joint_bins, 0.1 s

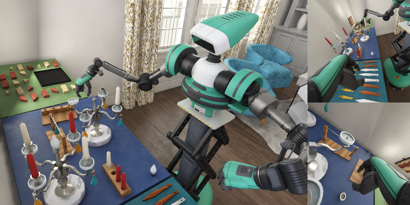R joints 17 38 27 89 40 -83 -15, 478 -543 195, 1 2 -100, 99 -12 1, 22, tips 16 20 124, 16 70 125, 6 44 73, -10 40 65, -21 39 59. L joints 56 77 -36 78 123 -102 -54, 399 421 348, -23 -17 -96, -40 91 -7, 14, tips 16 -26 124, 15 -67 125, 6 -43 74, -10 -40 66, -21 -39 59. Torso joints 342. Base. Camera 897 590 891, -56 -64 -52, -78 62 9

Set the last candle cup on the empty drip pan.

118 126 134 124 135 135 113 73 128 128 128 128 128 128 128 128 128 128 128 128 128 128 128 128 128 128 128 128 128 128 35 128 128 128 128 128 128 128 128 128 128 128 128 128 128 128 128 128 128 128
